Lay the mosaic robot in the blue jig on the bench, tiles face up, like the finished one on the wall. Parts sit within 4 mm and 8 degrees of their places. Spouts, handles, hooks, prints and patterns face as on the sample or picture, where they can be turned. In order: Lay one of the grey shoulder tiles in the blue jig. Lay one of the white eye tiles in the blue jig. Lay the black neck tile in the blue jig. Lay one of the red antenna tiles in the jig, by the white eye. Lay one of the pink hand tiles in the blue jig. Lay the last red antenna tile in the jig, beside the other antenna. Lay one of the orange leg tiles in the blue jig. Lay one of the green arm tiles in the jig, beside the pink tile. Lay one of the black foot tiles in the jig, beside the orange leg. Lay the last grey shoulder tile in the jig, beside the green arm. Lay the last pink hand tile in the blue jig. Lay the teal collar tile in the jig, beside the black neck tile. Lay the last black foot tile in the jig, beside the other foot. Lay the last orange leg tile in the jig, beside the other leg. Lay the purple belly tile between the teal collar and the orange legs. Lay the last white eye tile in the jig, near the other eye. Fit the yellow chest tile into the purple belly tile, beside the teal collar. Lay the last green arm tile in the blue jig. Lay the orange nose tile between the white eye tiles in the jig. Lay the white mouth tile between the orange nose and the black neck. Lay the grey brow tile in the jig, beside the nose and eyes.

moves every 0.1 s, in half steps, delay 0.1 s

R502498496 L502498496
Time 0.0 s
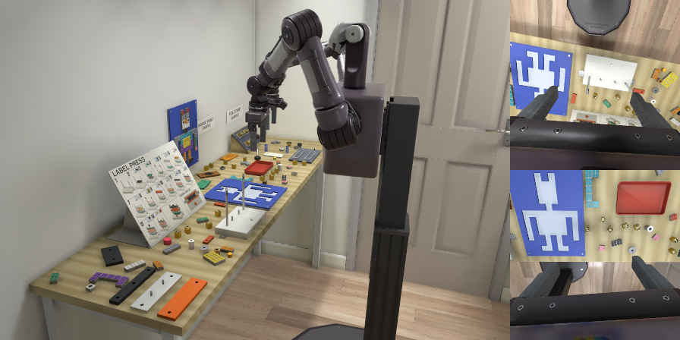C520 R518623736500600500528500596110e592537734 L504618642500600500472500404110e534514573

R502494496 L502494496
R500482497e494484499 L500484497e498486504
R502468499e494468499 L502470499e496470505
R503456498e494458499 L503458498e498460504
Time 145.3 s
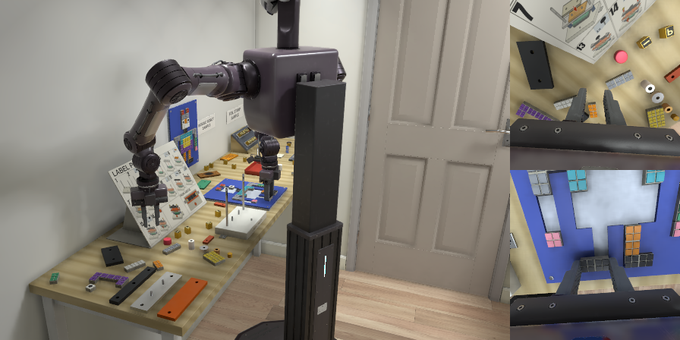C520 R516687685501600500537500593041e566594735 L418667579500600501595499531025e448544535

hold
hold
R502500499500500500510
R502500499500500500506
hold
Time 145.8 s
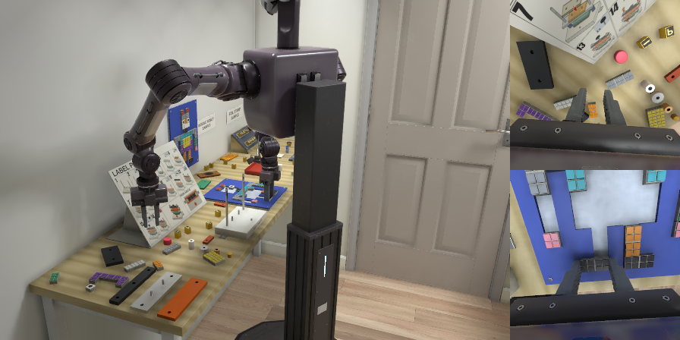C520 R516688685501600500537500593041e567594735 L418667579500600501595499531025e448544535

hold
R503496501 L504500495
R503476501 L512516474500494500500
R503456505 L521532450500488500503
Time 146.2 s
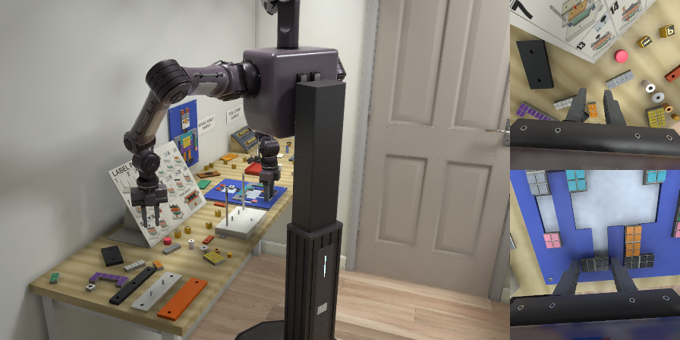C520 R516686685501600500537500593047e566593735 L419668577501600500594499533025e449544535

R511450531 L528544434500484500500e513502495
R518452561 L529550427498482501500e512504493
R523464582 L525544436499482503500e507508496
R525474592 L522536452501486502500e503510498
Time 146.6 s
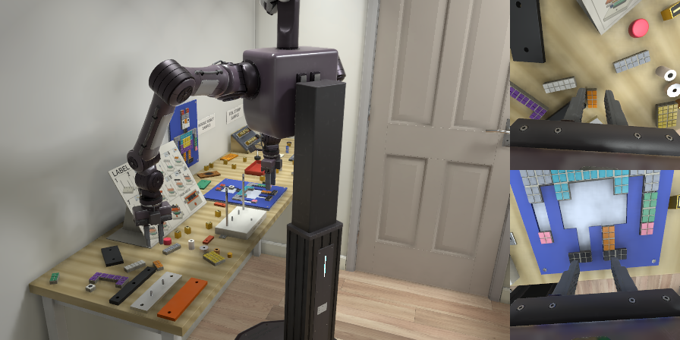C520 R518676694500600500537500593047e572588738 L424678564500600500590500544028e451544534

R526482594 L514520473e502508499
R524486595 Le500502500
R524488595
R525488597e546464498
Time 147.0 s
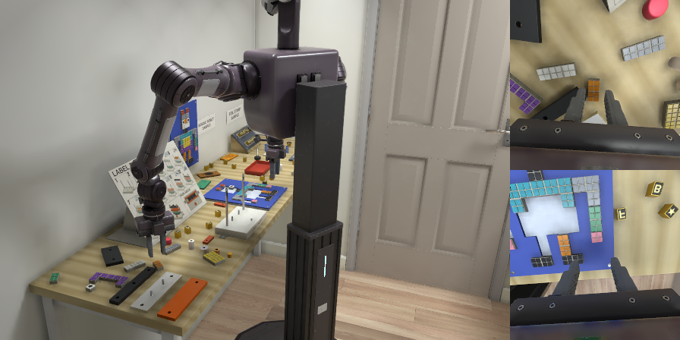C520 R523673715501600500537500593047e586578740 L426681559500600500588500548028e451545533

R527490596501500502500e539466495
R528490593
R526490594
R527490596
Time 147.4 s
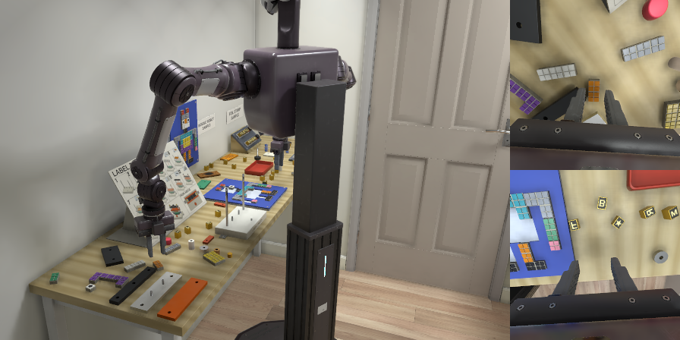C520 R529670739500600500536500593047e597570739 L426681559500600500588500548028e451545533

R525488597
R526488594
R525488592
R523488589
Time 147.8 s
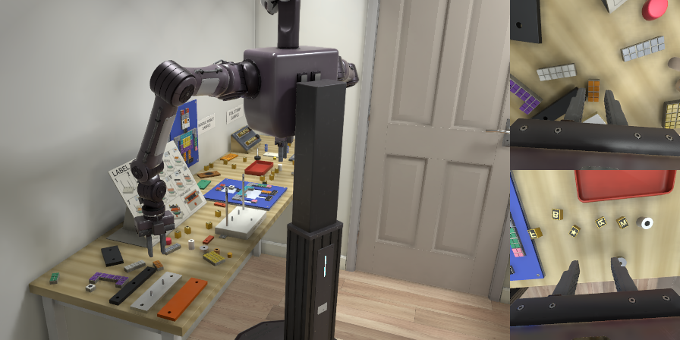C520 R535668761500600500537500593047e598568739 L426681559500600500588500548028e451545533

R520490577
R517494560
R510496532
hold
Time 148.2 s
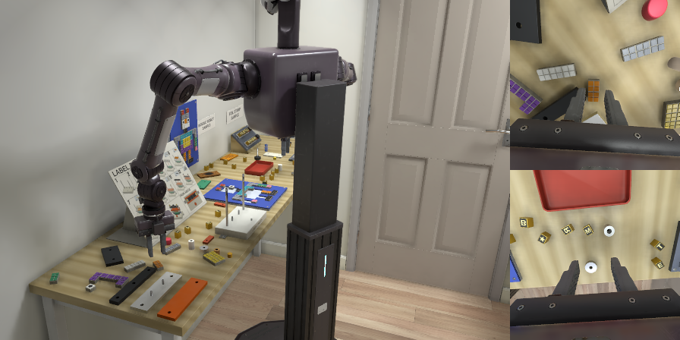C520 R538667774500600500537500593047e596567740 L426681559500600500588500548028e451545533

R502498499
hold
hold
hold
L503498501
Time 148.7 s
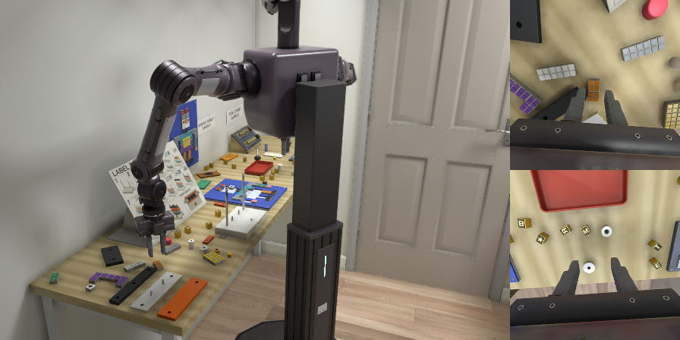C520 R538666774500600500537500593047e596567740 L426681559500600500588500548028e451545533

hold
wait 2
L503500501500500500497
hold
L502506499500496500500
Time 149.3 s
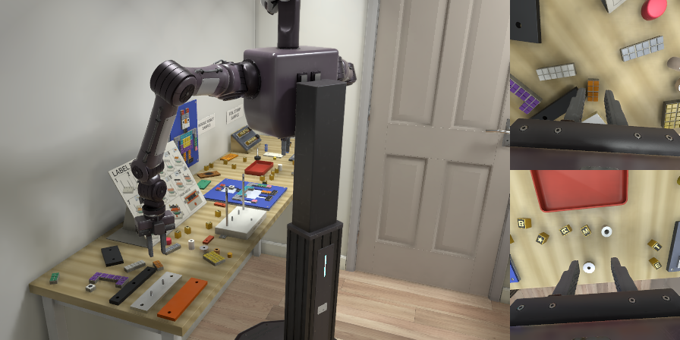C520 R538666774500600500537500593047e596567740 L426681559500600500588500548028e451545533

L498516497500492500500
L497526495500492500500
L498530497
L502526499
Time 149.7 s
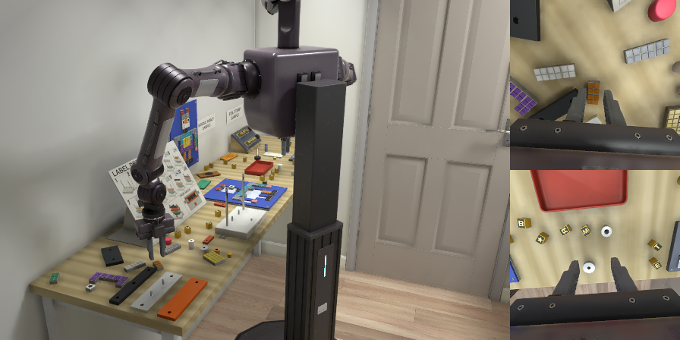C520 R538666774500600500537500593047e596567740 L426685559500600500586500552025e448547534

L502520499e472506515
L502512499498500501500e471502517
Re497494502 L503504498e487500510
hold
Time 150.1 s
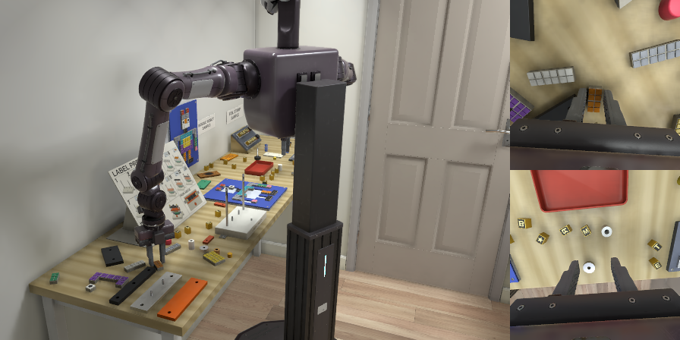C520 R538666774500600500537500593047e596567740 L425690559500600500585500552025e442549538

hold
L502500499500500500486
hold
hold
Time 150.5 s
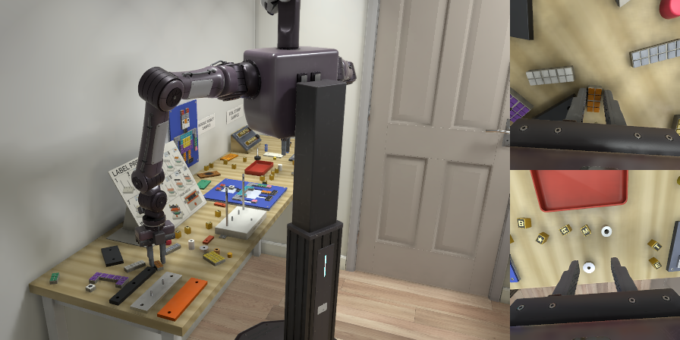C520 R538666774500600500537500593047e596566740 L426690559500600499585500552025e442549538

hold
hold
hold
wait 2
L502468499e511474496
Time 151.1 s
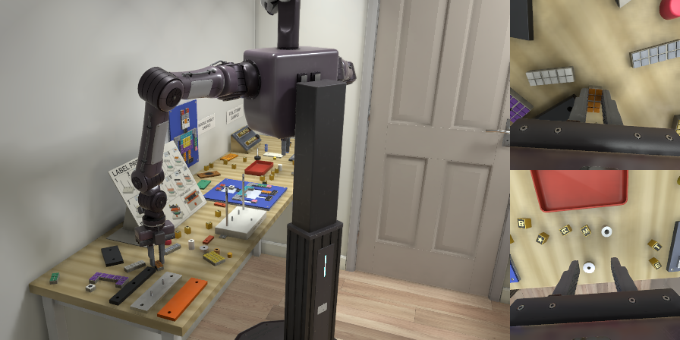C520 R538666774500600500537500593047e596566740 L426690559500600499585500552019e442549538

L505438504e529456490
L516432527500496500500e538458486
L529440557500492500500e534472487
L540454579500488500500e513490495
